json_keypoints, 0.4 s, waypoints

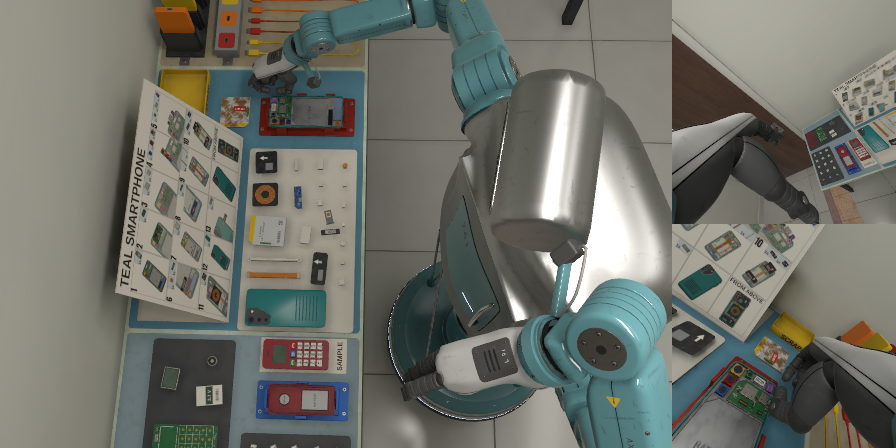R 384 -541 868, 5 11 -99, 94 -34 1, 3, tips 18 34 107, 18 61 108, 6 43 74. L 256 198 1483, 0 0 -100, -100 0 0, 96, tips 15 12 123, 21 -106 124, 4 -106 125. Base. Camera 387 268 2296, -4 -32 -95, -97 24 -4
{"right": {"points": [378.0, -553.8, 987.1, 372.9, -536.8, 867.8, 394.4, -544.6, 868.0], "thumb": [17.5, 34.0, 106.6], "index": [18.0, 60.7, 107.7], "middle": [6.2, 43.1, 74.2]}, "left": {"points": [256.1, 198.5, 1603.3, 197.9, 198.2, 1483.4, 313.9, 198.2, 1483.2], "thumb": [15.2, 12.0, 123.1], "index": [21.2, -105.7, 124.2], "middle": [4.1, -106.2, 125.3]}, "base": [0.0, 0.0, 0.000]}

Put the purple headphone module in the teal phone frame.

{"right": {"points": [380.2, -549.6, 973.4, 375.8, -532.2, 854.3, 394.6, -539.0, 854.3], "thumb": [17.5, 38.0, 106.6], "index": [18.2, 54.6, 107.8], "middle": [6.2, 43.2, 74.5]}, "left": {"points": [255.9, 198.7, 1603.2, 197.7, 198.4, 1483.3, 313.7, 198.4, 1483.1]}}
